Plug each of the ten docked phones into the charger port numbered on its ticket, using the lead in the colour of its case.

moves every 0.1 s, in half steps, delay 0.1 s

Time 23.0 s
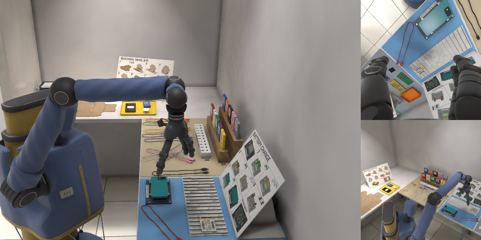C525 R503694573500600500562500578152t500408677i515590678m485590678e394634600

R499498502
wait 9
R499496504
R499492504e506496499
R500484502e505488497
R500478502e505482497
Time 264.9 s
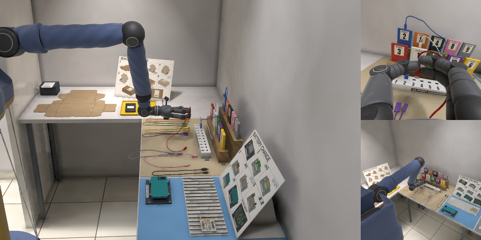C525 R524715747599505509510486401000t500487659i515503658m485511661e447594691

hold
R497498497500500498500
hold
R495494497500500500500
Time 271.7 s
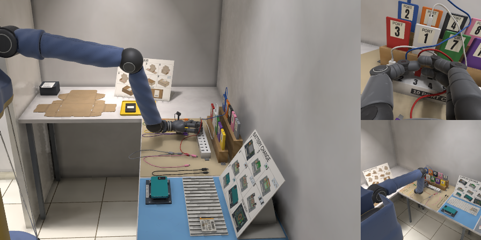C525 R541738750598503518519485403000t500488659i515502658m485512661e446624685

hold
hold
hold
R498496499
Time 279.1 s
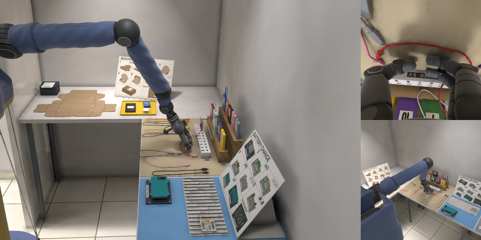C525 R522753714550587500493504600019t500478658i515520659m485521660e445586661

hold
R493500498
R485500499i500503504
R470500503
R455500509
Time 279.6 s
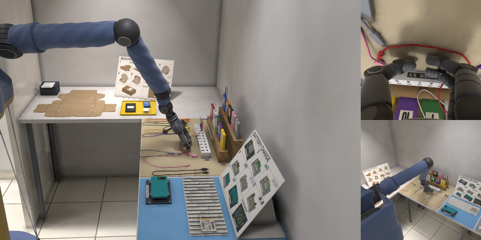C525 R521753714550587500493504600019t500478658i515519659m485521660e445586661

R443502512i500504503
R439502513
R439502513i500505503
R440502515
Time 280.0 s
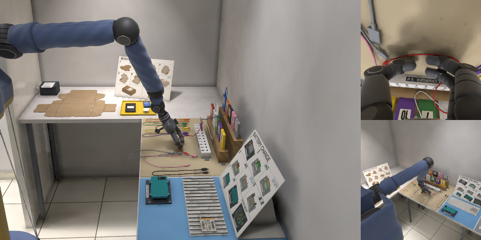C525 R509753716550587500493504600019t500478658i515519660m485521660e444584660

R438502517
R438502517i500505503
R439502519e503516505
R441502519i500505503
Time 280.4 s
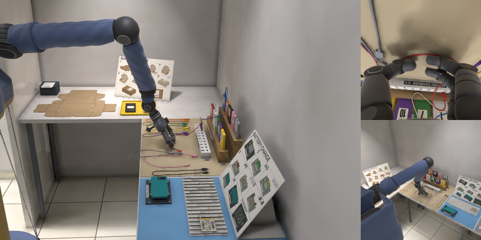C525 R498753719550587500493504600019t500478658i515520660m485521660e444584660

R441502519
R440502517i500506503
R439502519
R447502517
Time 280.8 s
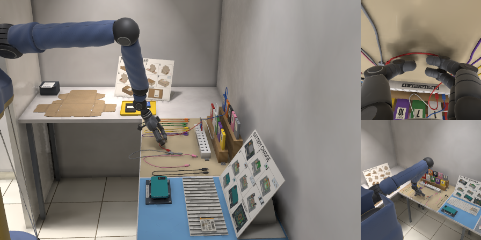C525 R485753723550587500493504600020t500478658i515521660m485521660e444585660

R469502509
hold
hold
R496480499i500504503
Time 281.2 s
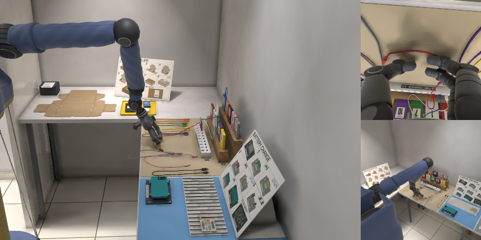C525 R480753725550587500493504600020t500478658i515521660m485521660e445586661

R497458495503506503500
R496454476512528524500i500499499
R495462454521550544500i500496498e480470433
R496480441521562554500i500496498
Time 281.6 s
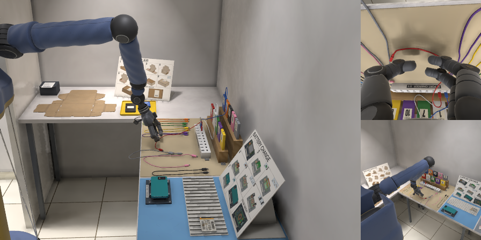C525 R479746722539592499507498600022t500478658i515524662m485521660e443581655

R495498437518564555500
R494508442511552545500i500499499
R494506448505536530500
R494502466502518516500
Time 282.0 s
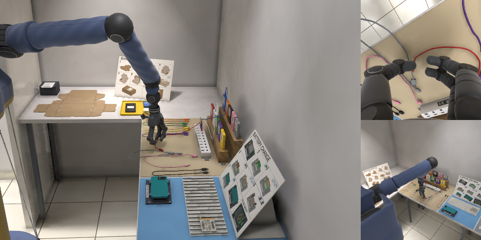C525 R477746710508600499545497589020t500478658i515521661m485521660e440578644

hold
hold
hold
R500500500500502500500t500497500i500502500m500502500
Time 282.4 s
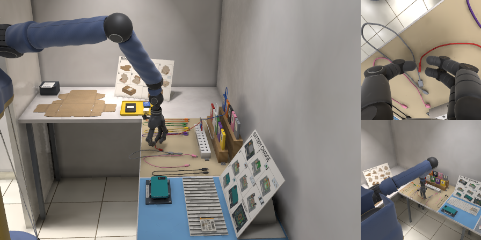C525 R477747706500600500552500585020t500478658i515521660m485521660e439577643

R501504504500514500500
R504506507500526500500i500502500m500502500
R504508509500532500500
R502508508500532500500
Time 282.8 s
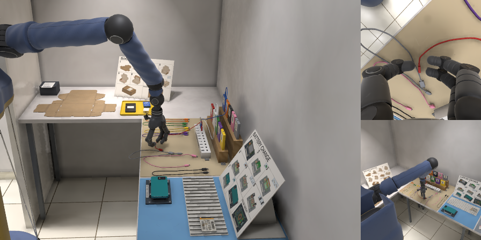C525 R478748707500600500563500578025t500476659i515523660m485523660e440579643

R501510506500532500500
R501512504500532500500
R500516500500530500500
R498516499500526500500
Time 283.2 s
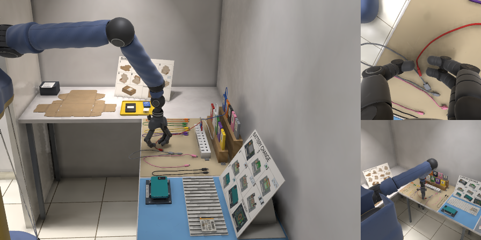C525 R478751708500600500580500560025t500475659i515523660m485523660e441582644

R496518501500516500500
R498518500
R498514500
R498510499
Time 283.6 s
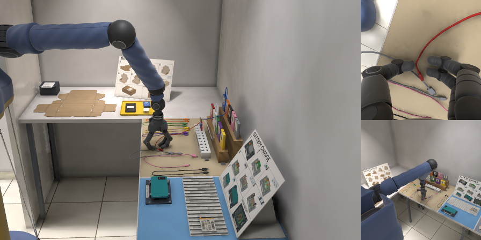C525 R478756709500600500586501552024t500475658i515522660m485522660e442585647

R498506499
R498502499
Rt500500501
hold
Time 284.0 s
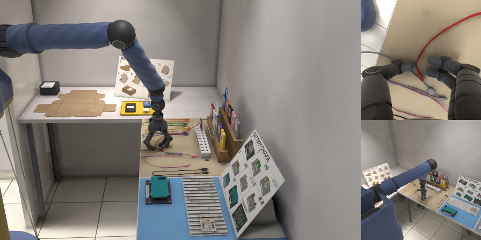C525 R478756709500600500586500552025t500476658i515523659m485523659e442585647

Ri500501502m500501502
hold
Rt500504501i500497501m500497501
R498500499t500505501i500496501m500496501
Ri500495500m500495500
Rt500503500i500495500m500495500
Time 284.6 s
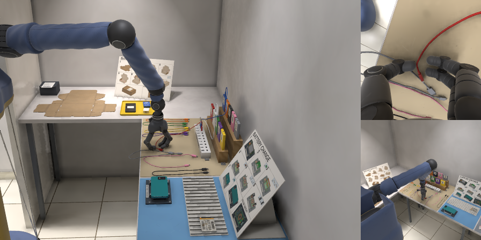C525 R478756709500600500586500552019t500479659i515520660m485520660e442585647

R497498497t500503500i500495500m500495500
R498498499i500495500m500496500
Rt500503500i500495500m500495500
Rt500504500i500495500m500496500
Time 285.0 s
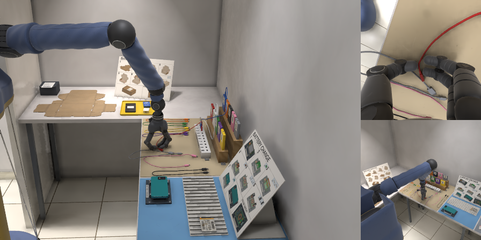C525 R478756708500600500585501552011t500482658i515515660m485515660e442585647

R498498499i500496500m500496500
Rt500504500i500495500m500496500
Rt500504500i500495500m500495500
Rt500504500i500495500m500501500
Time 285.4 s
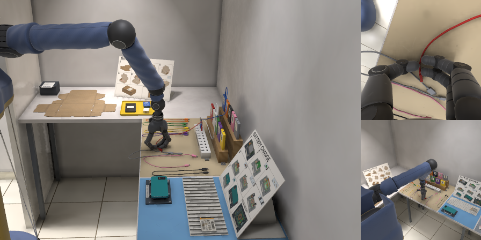C525 R478756708500600500585501552002t500486659i515510660m485510660e442585647

Rt500505500i500495500
Rt500505500i500495500
Rt500505500
Rt500501498i500498498m500498499
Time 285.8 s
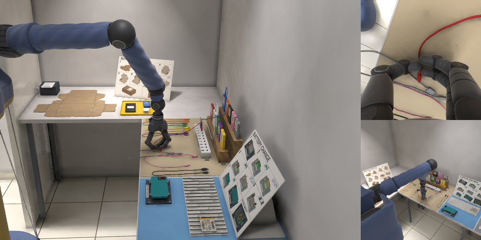C525 R478755708500600500586501552000t500489659i515506661m485511660e442585647

Rt500504497i500496497m500495498
R498498499t500506495i500494496m500493497
hold
hold
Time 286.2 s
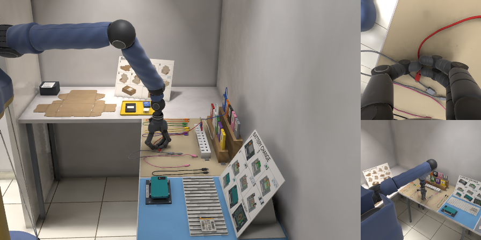C525 R478756708500600500585501552000t500490659i515506660m485509659e442585647

hold
Rm500498499
hold
hold
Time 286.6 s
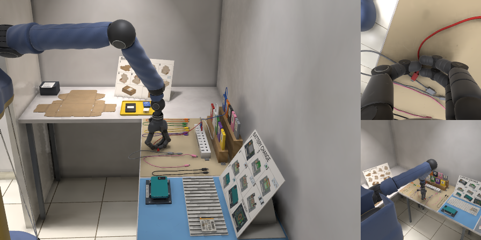C525 R478755708500600500585501552000t500490659i515506660m485507658e442585646

hold
R500498502
R505498511500492500500
R507498521500484500500
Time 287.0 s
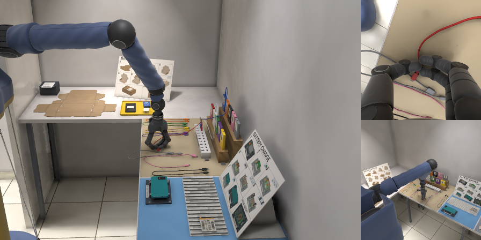C525 R478756708500600500585501552000t500490659i515506660m485507658e442585647

R508498525500482500500
R508498525500482500500
R508498525500482500500
R510496524500482500500
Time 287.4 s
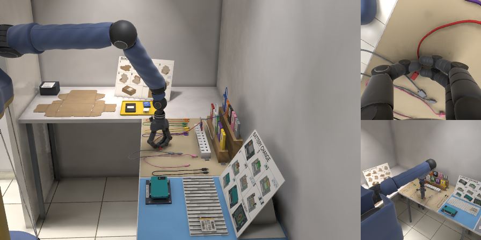C525 R481756713499600500578501562000t500490658i515506660m485507658e443586651

R510496524500482500500
R508498523500484500500
R503498514501490498500
R501496504
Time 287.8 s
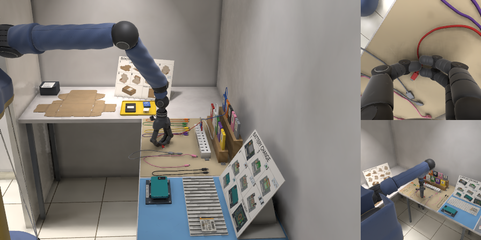C525 R483756718499600499570501571000t500490658i515506660m485507658e444588655

hold
R498498499500500500500
R498498499
Rt500502498i500499499m500502500
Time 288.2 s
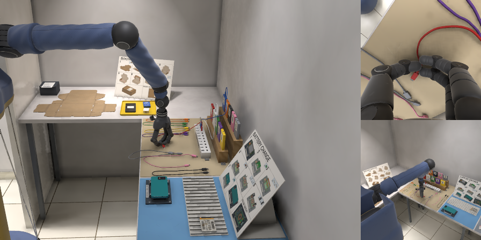C525 R483756719500600500568500573000t500490658i515506660m485507658e444588655

Rt500494500i500508500m500508501
Rt500488501i500514500m500513501
Rt500488501i500514501
Rt500492501m500507501
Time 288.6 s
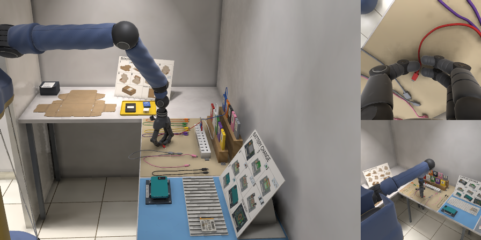C525 R483756720500600500568500573005t500485658i515512660m485514659e444588655

Rt500495501
hold
Rt500498500i500501500
hold
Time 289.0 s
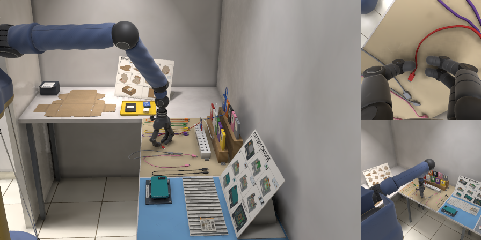C525 R483756719500600500568500573021t500477659i515520660m485520660e444588655

hold
hold
R498496499500502500500t500501500
R498484499500516500500
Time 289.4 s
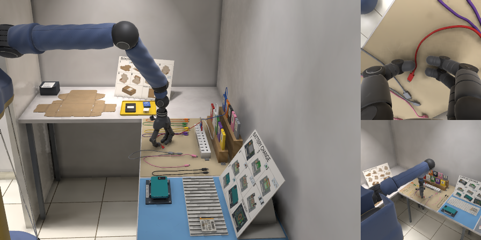C525 R483756719500600500568500573022t500476658i515521660m485520660e444588655

R500474498500530500500t500502500
R503468489500540500500
R506470484500544500500e495504481
R505480486500528500500
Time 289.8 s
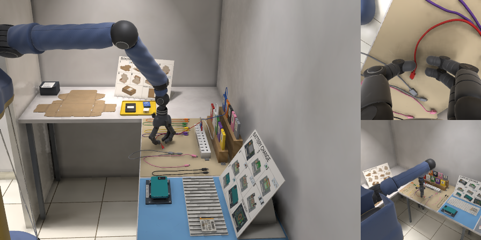C525 R484751719500600500581500559020t500478658i515521660m485521660e443586652

R499492494500510500500
R498498499
hold
hold
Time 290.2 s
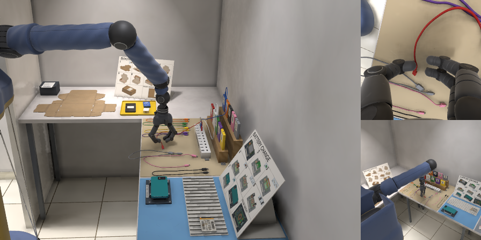C525 R485749717500600500588500547020t500478658i515521660m485521660e442586649

hold
hold
R498504490500504500500t500501500i500499500m500499500
R497516470500510500500t500503499i500498499m500498499
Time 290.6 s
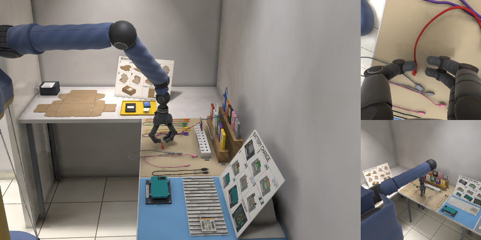C525 R485749717500600500588500547020t500478658i515521660m485521660e442586649

R497524464500512500500t500501500i500499500m500499500
R497522478t500502499i500497499m500497499
R497516495t500499500i500499500m500499500
R498512499
